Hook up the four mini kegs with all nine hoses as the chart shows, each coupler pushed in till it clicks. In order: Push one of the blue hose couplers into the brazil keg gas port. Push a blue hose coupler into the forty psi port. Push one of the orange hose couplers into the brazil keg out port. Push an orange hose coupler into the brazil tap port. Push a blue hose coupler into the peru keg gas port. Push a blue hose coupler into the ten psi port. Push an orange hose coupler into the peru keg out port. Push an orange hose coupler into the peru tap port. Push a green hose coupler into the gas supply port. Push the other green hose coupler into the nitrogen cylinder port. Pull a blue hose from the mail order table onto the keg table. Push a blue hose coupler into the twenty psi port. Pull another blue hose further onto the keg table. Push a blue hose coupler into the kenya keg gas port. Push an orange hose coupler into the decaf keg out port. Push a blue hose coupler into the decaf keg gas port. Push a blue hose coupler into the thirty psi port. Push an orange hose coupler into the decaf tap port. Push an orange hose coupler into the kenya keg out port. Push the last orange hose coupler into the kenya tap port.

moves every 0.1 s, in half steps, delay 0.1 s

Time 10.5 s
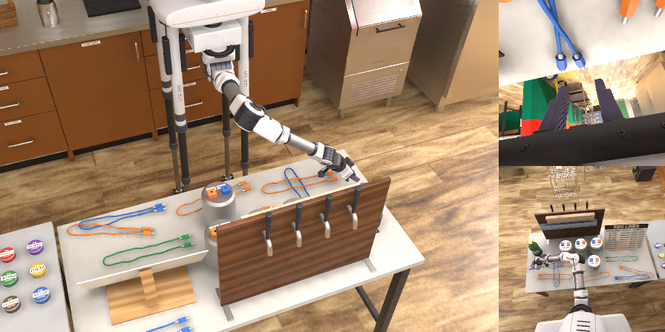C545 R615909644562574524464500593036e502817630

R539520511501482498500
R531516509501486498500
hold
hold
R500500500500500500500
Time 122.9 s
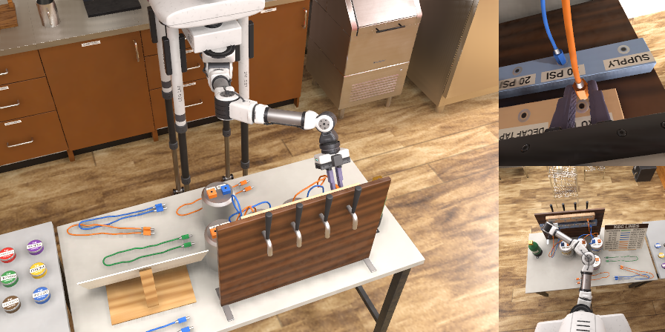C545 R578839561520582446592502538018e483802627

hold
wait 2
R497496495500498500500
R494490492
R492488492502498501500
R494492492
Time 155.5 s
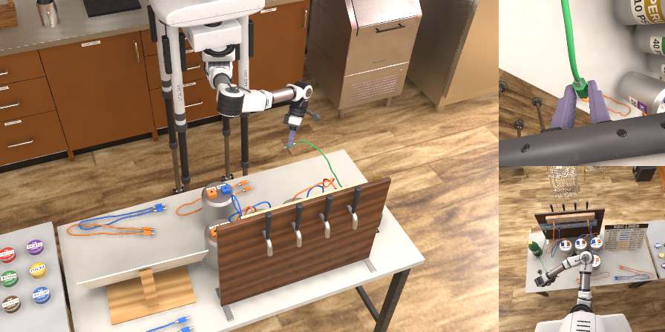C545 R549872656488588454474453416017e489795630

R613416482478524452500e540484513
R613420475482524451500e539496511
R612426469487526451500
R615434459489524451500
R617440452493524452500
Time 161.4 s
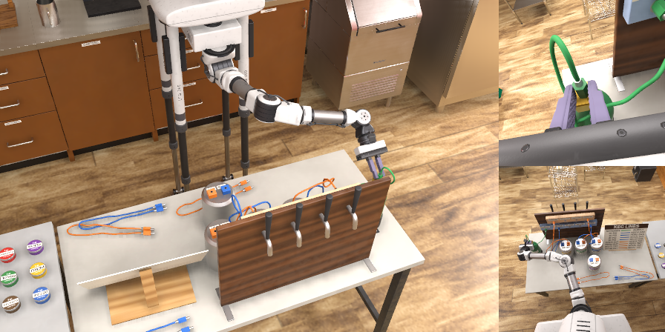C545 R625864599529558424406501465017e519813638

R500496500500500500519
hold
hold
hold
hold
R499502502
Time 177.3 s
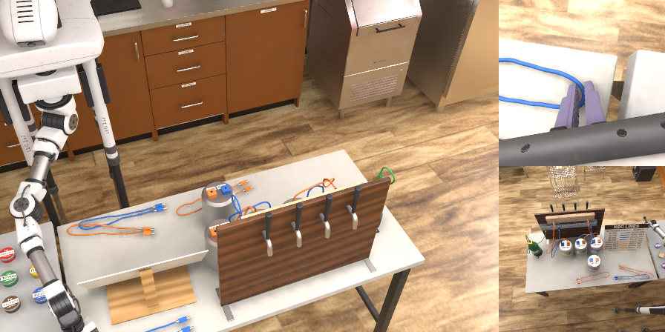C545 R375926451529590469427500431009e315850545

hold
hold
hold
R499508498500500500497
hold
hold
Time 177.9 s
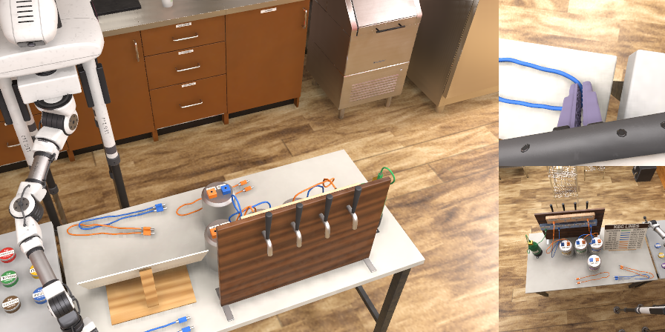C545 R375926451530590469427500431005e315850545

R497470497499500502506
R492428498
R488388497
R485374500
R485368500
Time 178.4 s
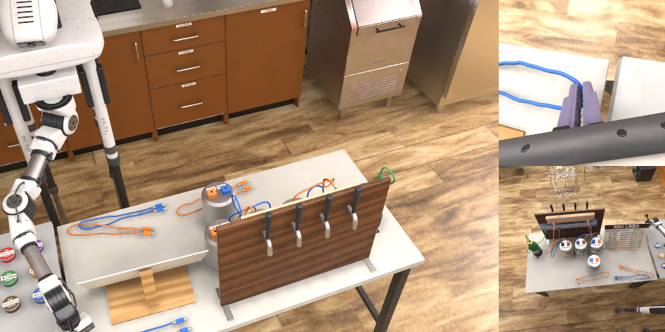C545 R373910450529591469427499431005e307840544

R485370502501500498500
R485370502501502498500
R485370502499502498500
R489368501495502496500
R489370501493504494500
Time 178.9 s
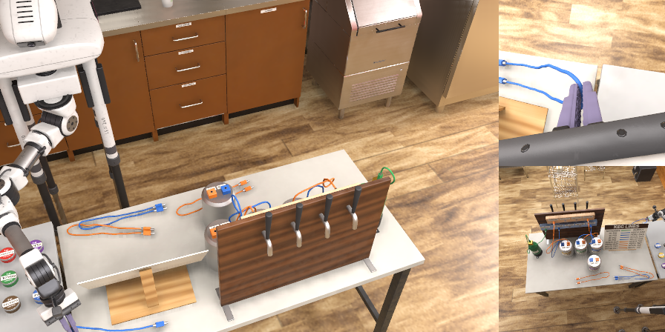C545 R369876451529590467426500432005e299824544

R493374502492506492500e479452507
R493382502492506492500
R495392503491506493500
R496400501491506493500
R498406501490504491500
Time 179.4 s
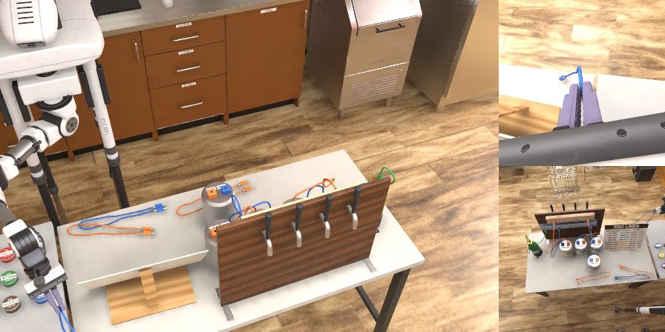C545 R367845451533585459423499436005e294811547

R498406501490504491500
R498406501490506491500
R497406503492506492500
R497414503491504493500
R498426501493504494500
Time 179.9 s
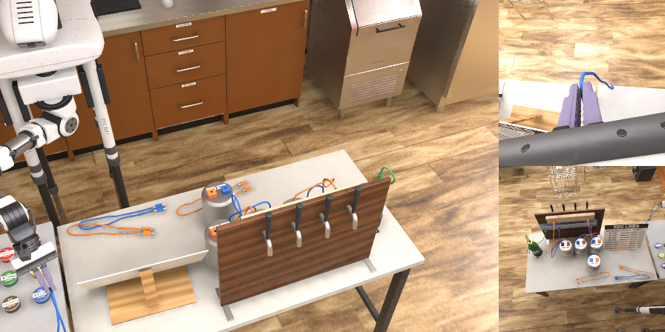C545 R366821452537579451420500440005e292802549

R500456500495502496500
hold
R500500500
hold
hold
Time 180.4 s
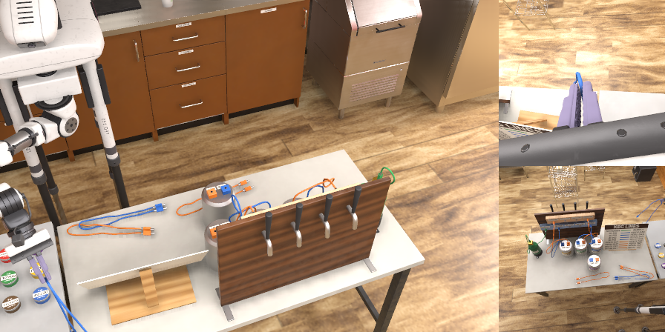C545 R366813452538577448419500441005e292800550

hold
hold
hold
hold
hold
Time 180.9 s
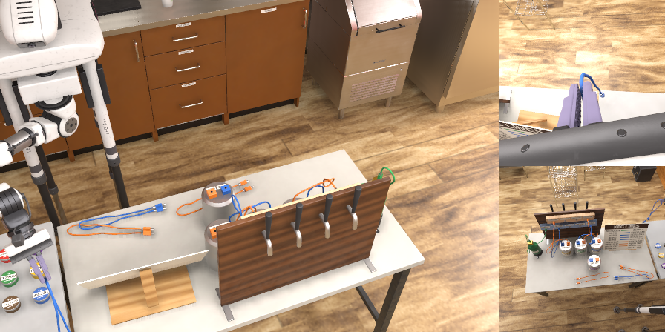C545 R366813452538577448419500441005e292800550

hold
hold
hold
hold
hold
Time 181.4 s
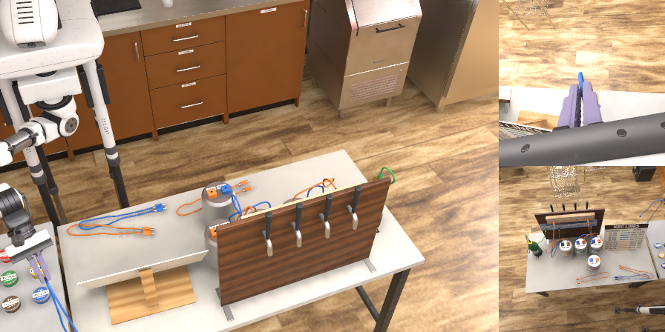C545 R366813452538577448419500441005e292800550

hold
hold
hold
hold
hold
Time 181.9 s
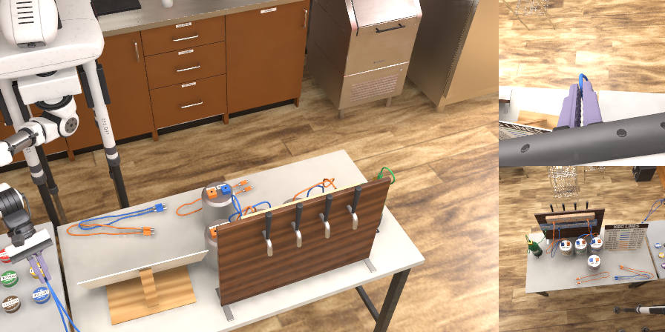C545 R366813452538577448419500441005e292800550

hold
hold
hold
hold
hold
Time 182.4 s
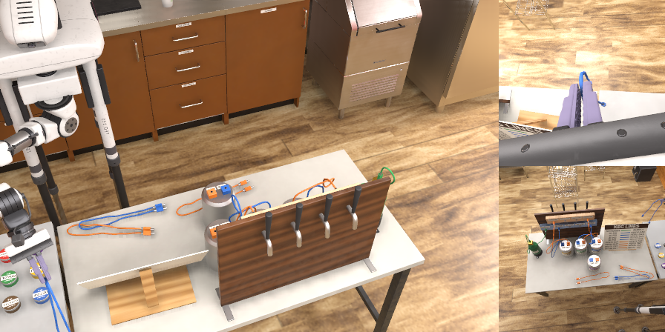C545 R366813452538577448419500441005e292800550

hold
hold
hold
hold
hold
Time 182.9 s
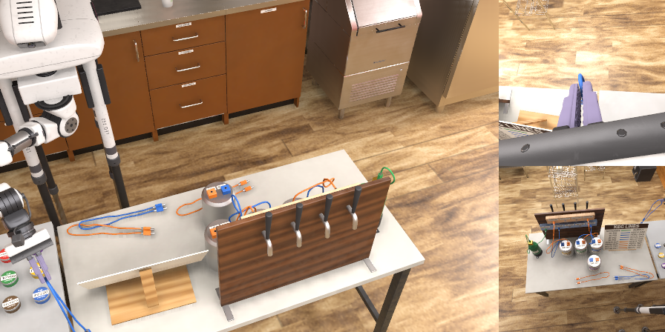C545 R366813452538577448419500441005e292800550

hold
hold
hold
hold
hold
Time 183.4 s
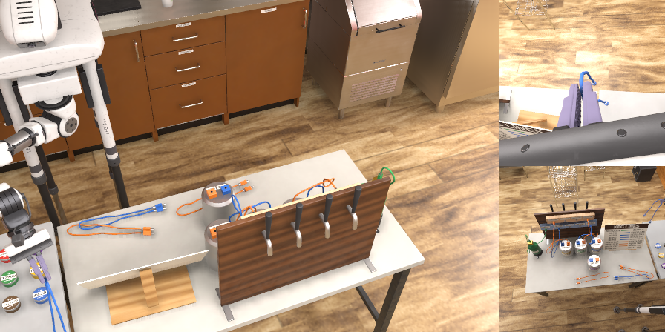C545 R366813452538577448419500441005e292800550

hold
hold
hold
hold
hold
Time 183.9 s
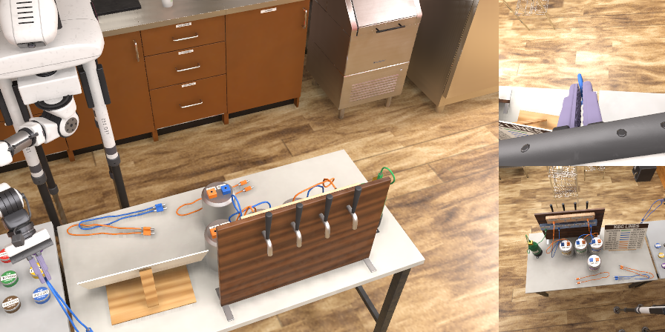C545 R366813452538577448419500441005e292800550

hold
hold
R476496527499504498500
R451492555
R433488575497506497500
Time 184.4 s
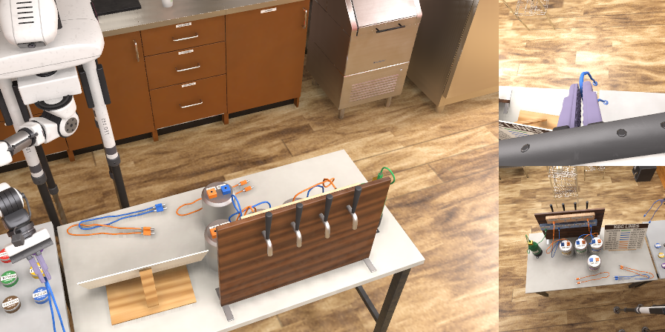C545 R365814454538576448419500442005e290800551

R433488583499506498500e409506558
R439492591
R448496596500504500500
R455500602
R460500605502502501500
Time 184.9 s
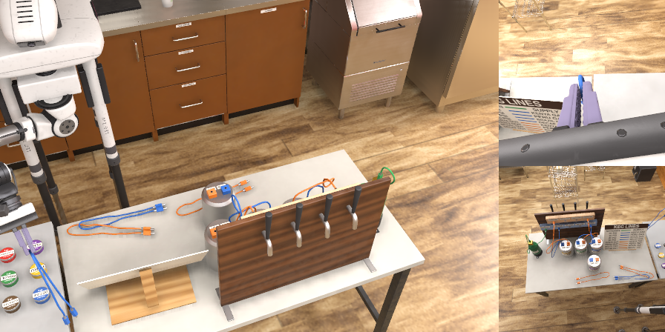C545 R349811476536575444416500446005e267800567

R468502607504502501500
R476506608504502501500
R488512604506502502500
R498518597
R513520587506500502500
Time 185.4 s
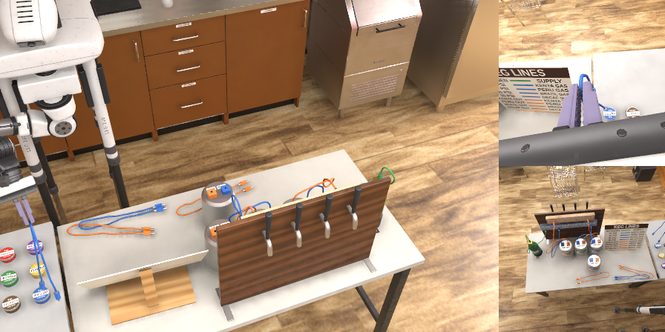C545 R342813505533576445415500448005e252801587

R524524579506500502500
R535528570505500504500
R541532563503500503500
R547536557506500502500
R550538553506500502500
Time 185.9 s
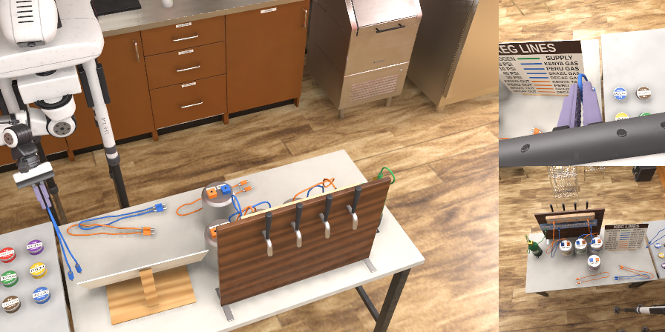C545 R349820524531579447414499448005e251798589

R551542549506498502500
R552546546503498503500
R550552537504498501500
R550556530504496501500
R547560525504496501500
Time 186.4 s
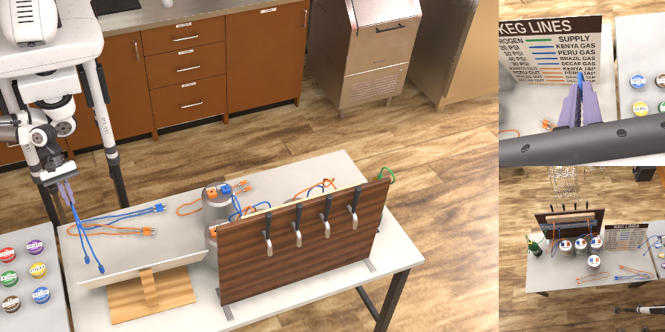C545 R362833535531582451415500447005e257794581

R547564524503496503500
R548568522
R550574522503496503500
R556584524503496503500
R563596526503494503500
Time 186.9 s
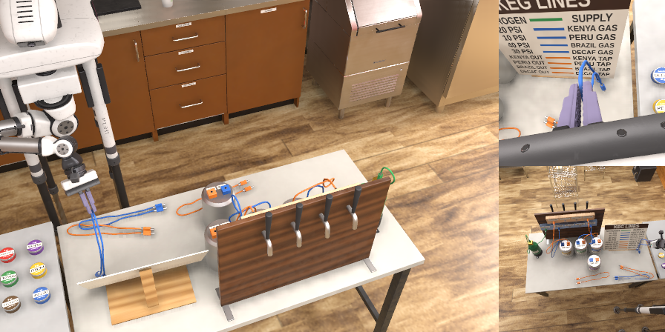C545 R373848541530583454416500445005e266794571

R567602529504494501500
R567602529506494502500
R567600529505496504500
R571598530503496503500
R574596531503496503500
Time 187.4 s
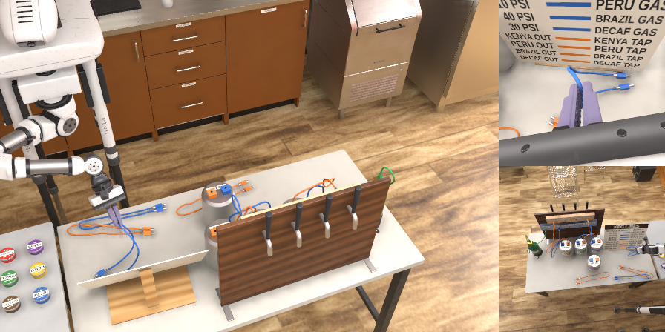C545 R392877548530586459419500441005e293807548

R576592534503494503500
R578590534503494503500
R580588535503494503500
R582588535505496504500
R582584533503496503500e605558494
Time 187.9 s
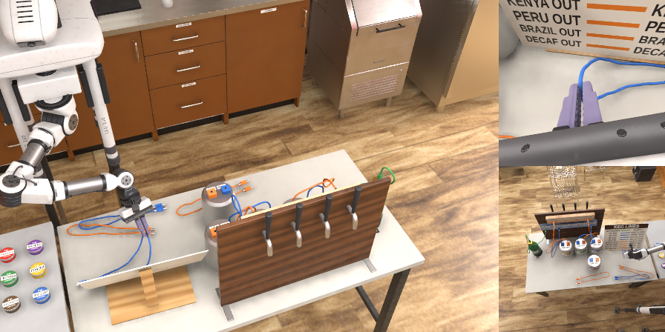C545 R411898556530588463422500438005e315822540

R578576532503494503500e595552502
R569568529504494501500e580552510
R555556526504496501500e561544511
R544546521
R536542518502500501500
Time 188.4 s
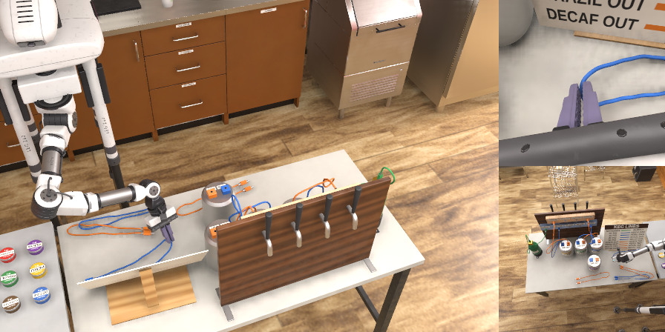C545 R430919564528590467424500434005e341838541

R530540519504500501500
R518526511
R507508504
hold
hold
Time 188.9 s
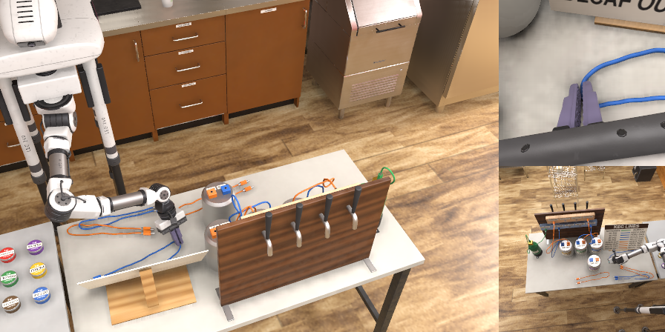C545 R436925567528591468424500434005e346842543

R500500500500500500531
hold
hold
hold
hold
hold
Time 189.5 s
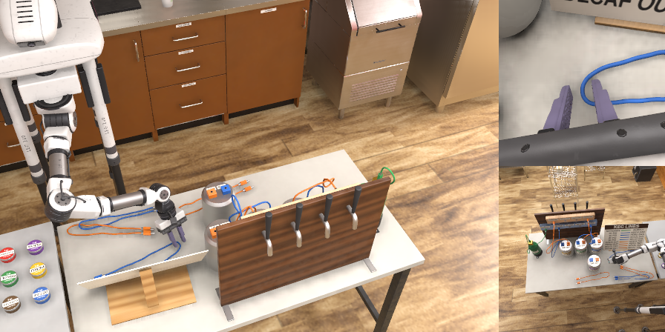C545 R436925567528591468424500434036e346842543

hold
hold
R494466500499498504496
R483436501502494509500
R448442506506482524500
R412470509512468541500
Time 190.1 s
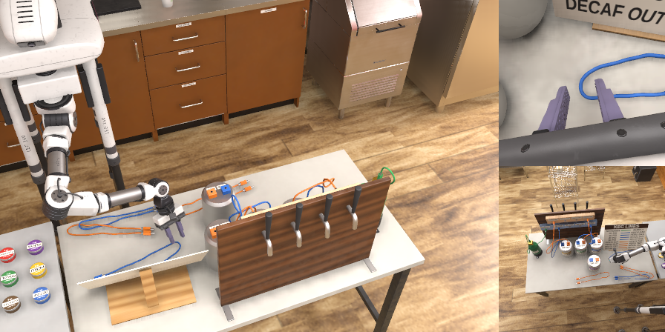C545 R431916568522593471429495430036e343835541

R398486503514460547500
R399488491513458549500
R405480476514456547500
R412470459512452547500
R416460443512450545500
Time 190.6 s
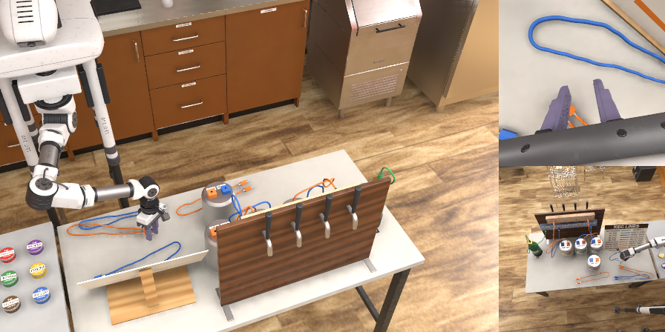C545 R406911564491598484466482408032e335819539

R421456434511450543500
R423462433509450542500
R423472433508448540500
R422488437506446539500
R421502441504446538500
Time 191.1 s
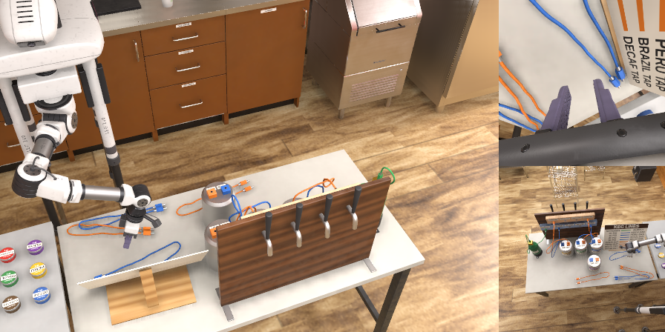C545 R385903547464591481517486402032e329807540

R426514446502448536500
R430520452501452534500
R440520461500460529500
R456516473502470523500
R477508485501484513500
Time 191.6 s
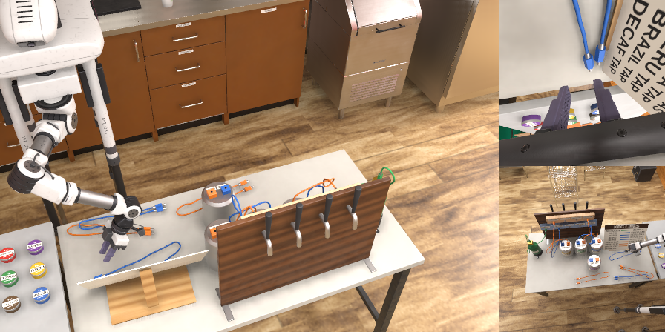C545 R369907536450580466555499417032e329804541

R493502494501494504500
hold
hold
R510522501500506500497
R523546500500512500500
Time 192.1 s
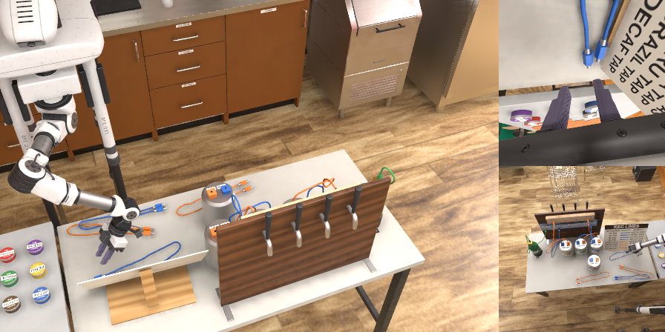C545 R368909535449579465556500417032e330805541

R529558500500514500500
R527554499498512499500
R516548500498508499500
R506542500
R502534501501500498500
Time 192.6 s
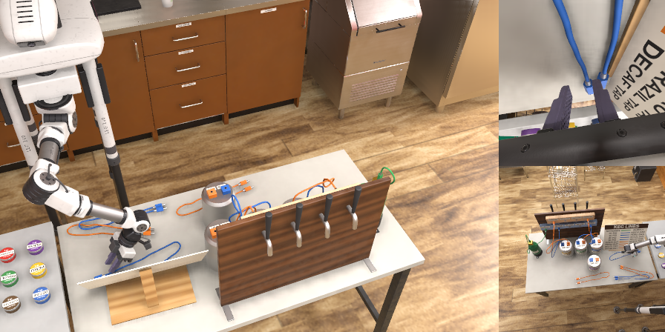C545 R374922535446578470549500413029e338818540

R498524501
R492512508
R483504516
R475502522
R471500521
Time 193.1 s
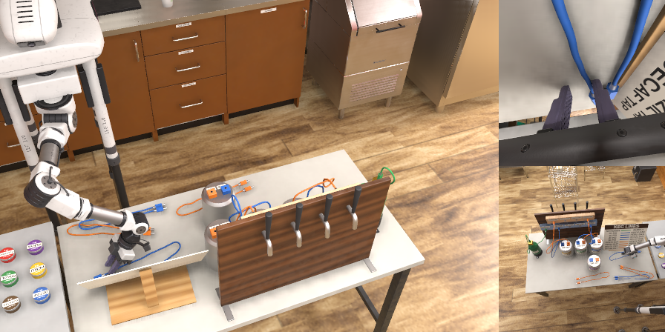C545 R371925537446579470549500413029e338819540

R480500513
R489500501
R501500488
R506500479
R506500485
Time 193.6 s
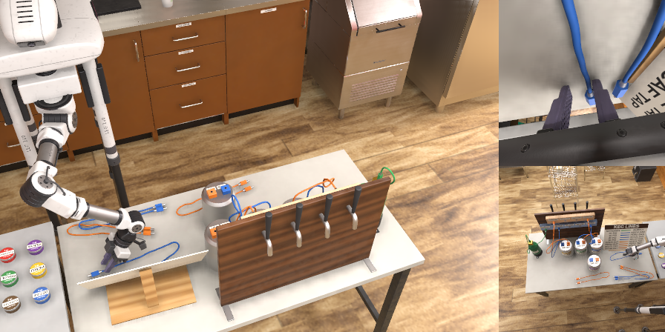C545 R368925537446579470549500413029e335819539

R502500494
hold
hold
R484498489499502502500
R466498480499504504500e471498498
R457498476497506503500
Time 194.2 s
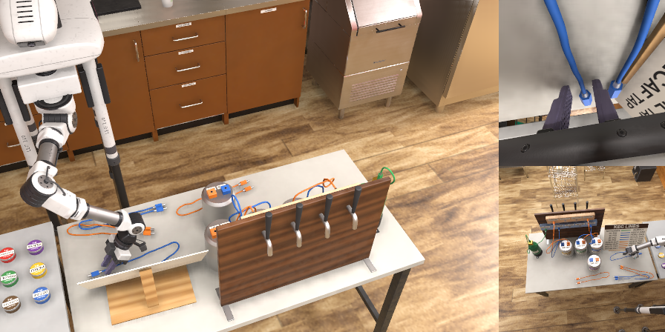C545 R368925536446579470549500413029e334818539

R460500479497506503500
R475500485
hold
hold
hold
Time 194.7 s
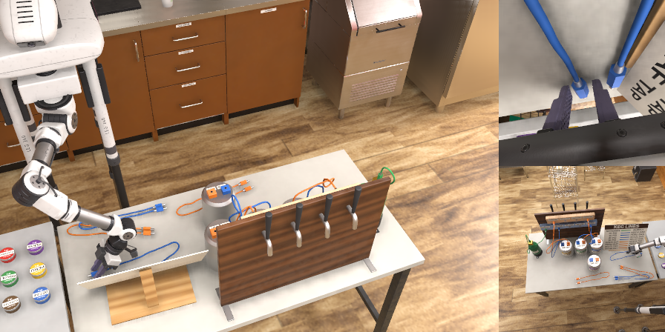C545 R360925532443577471545500411029e329818539

R499500502500500500471
hold
hold
hold
hold
hold
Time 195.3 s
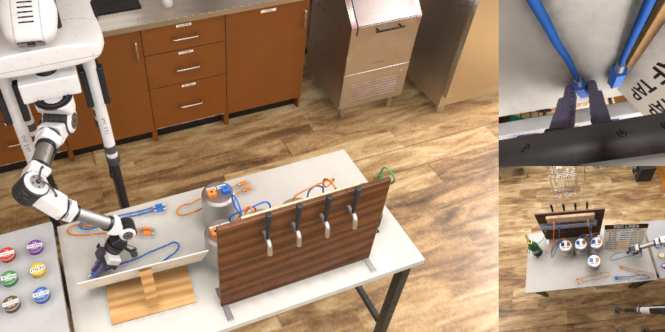C545 R360925532443577471545500411017e329818539

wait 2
R500460500501500498500
R502418501499500496500
R503384505496500486500
R503372511491500479500e417422521
R503364513489500474500e400426530
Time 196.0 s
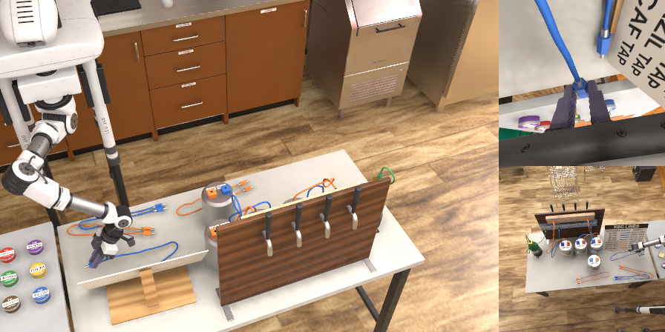C545 R361904533451581468545493411017e319802542

R503364513489500472500e390446536
R503364513487498472500e387470539
R503362513488498470500e390476546
R503362513488500470500e401476549
R503360511490500470500e412490548
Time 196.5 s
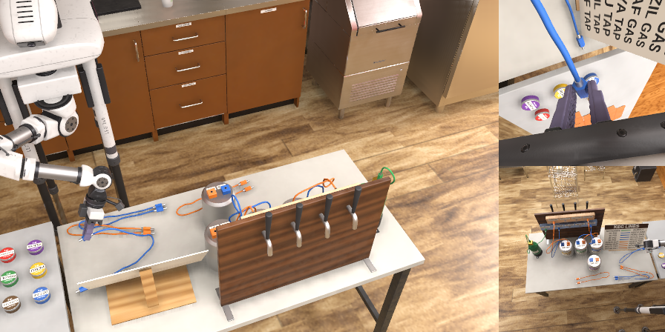C545 R361872536471587459543473414017e296793550

R505360512490498468500e420494550
R507360510489496466500e427490552
R512358510487492465500e436492551
R514358508487488463500
R519358507487484459500
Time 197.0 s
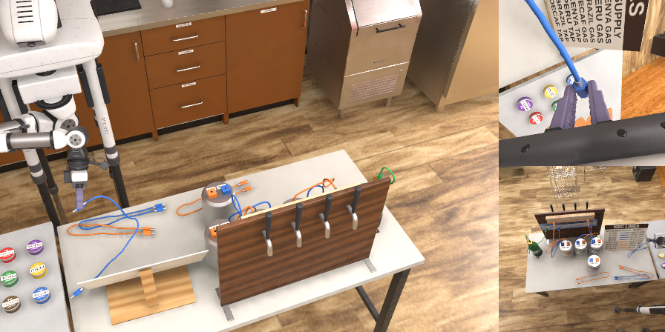C545 R364832540502586448535451420017e273790566

R524354505485482456500
R528352504481478455500
R532352503478474452500e473528515
R533350501472472451500
R535348501470472450500
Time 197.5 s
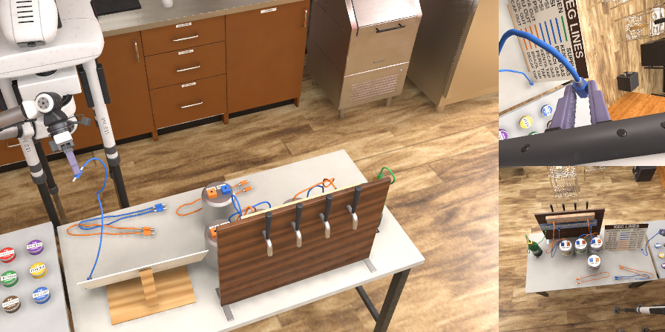C545 R371794541544566439525426438017e264796572

R535346501468472450500
R535358499469476454500
R544428500484482469500
R556508499501486488500
R569576498518490503500
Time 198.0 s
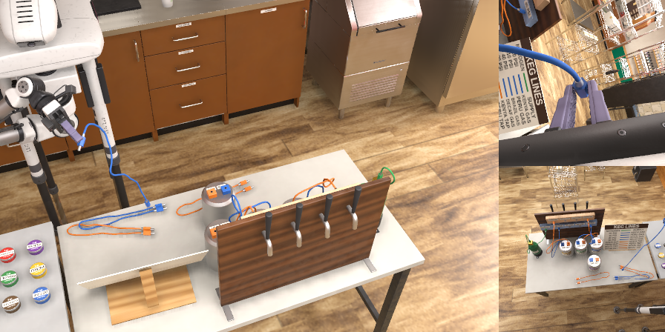C545 R382772542571538442511411455017e268802565

R575608500528494510500
R582618504533502507500
R589612508532508503500e560498455
R596604512532514496500
R600600513534518491500
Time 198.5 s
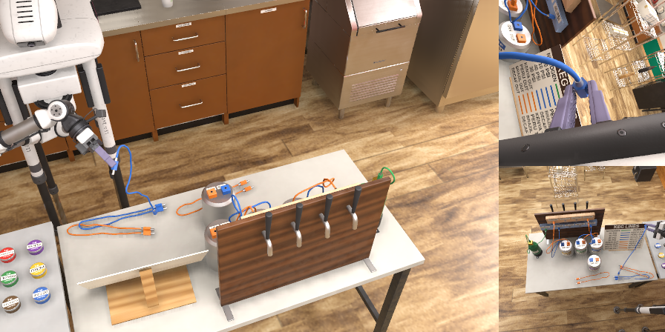C545 R404800543569555452512427432017e282802555

R606594515533524486500
R607588517532528482500
R611584518531530479500e619522452
R612584517531530478500
R612586517531530478500
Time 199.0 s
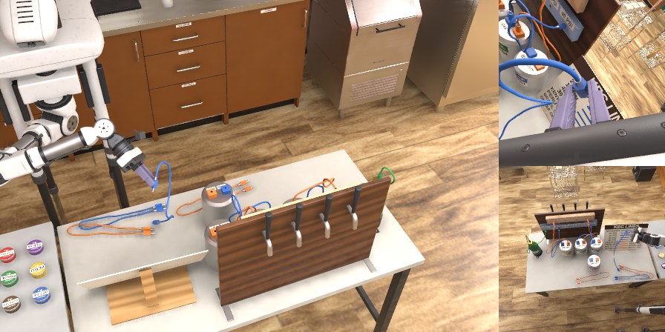C545 R432823547566558453484450415017e310805543

R609586518531532478500
R611586518531532479500
R612584517531532479500
R612584517531532478500
R605584517529530477500
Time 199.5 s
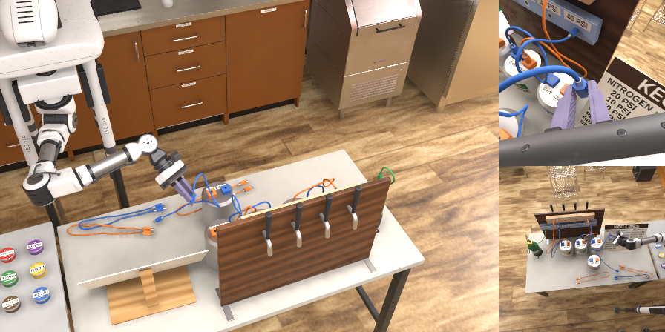C545 R460845552564559451453480414017e343821540

R594578514524526480500
R576568509519520484500
R555560503511514491500
R538556498506508493500
R526552495503504497500
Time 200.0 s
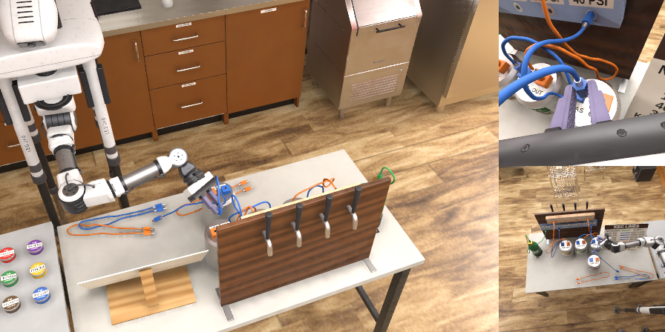C545 R478861554563559449439498421017e359834545

R521548493
R514532496
R505512497
hold
hold
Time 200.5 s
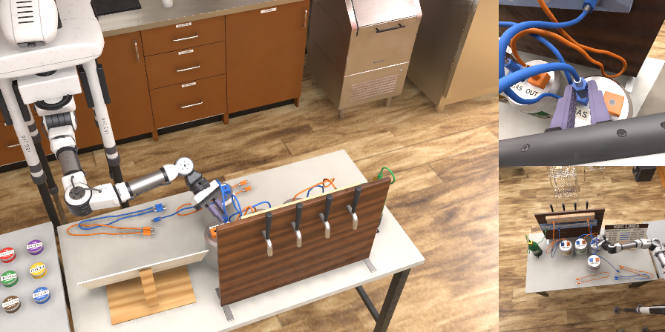C545 R481869553563559449438499422017e362839547

hold
hold
hold
hold
R506502500
R513504497
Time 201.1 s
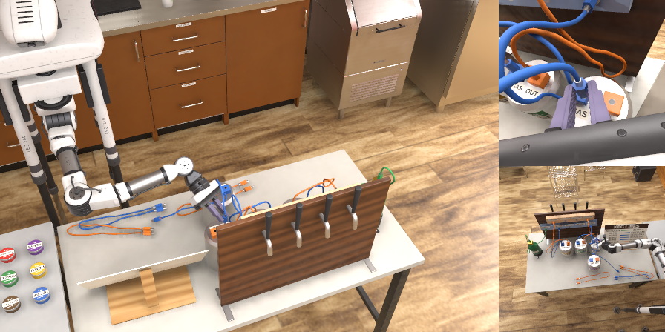C545 R481869553563559449438499422017e362839547

R519504497
R519504497
R515502500
R508504500502500499500
R504508501
